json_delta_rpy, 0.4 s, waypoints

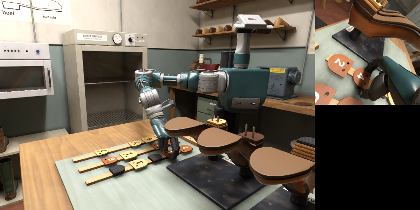R 376 -373 846, 1 0 -100, 81 59 1, 52, tips 16 12 125, 24 80 126, 6 80 125, -10 41 66, -21 39 59. Base. Camera 1098 -396 1208, -97 -3 -23, -3 100 1

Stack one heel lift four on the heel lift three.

{"arm": {"position": {"x": 0.0, "y": 0.0, "z": 0.1}, "grip": 0.36, "thumb": {"thumb_x": 0.3, "thumb_y": 6.0, "thumb_z": -1.0}, "index": {"index_x": 0.0, "index_y": -4.0, "index_z": -1.0}, "middle": {"middle_x": 0.0, "middle_y": -4.0, "middle_z": -0.9}, "ring": {"ring_x": -0.1, "ring_y": 0.1, "ring_z": -0.5}, "little": {"little_x": 0.3, "little_y": 0.3, "little_z": -0.2}}, "base": {"forward": -0.1, "left": -0.1, "turn_left": 0.0}}
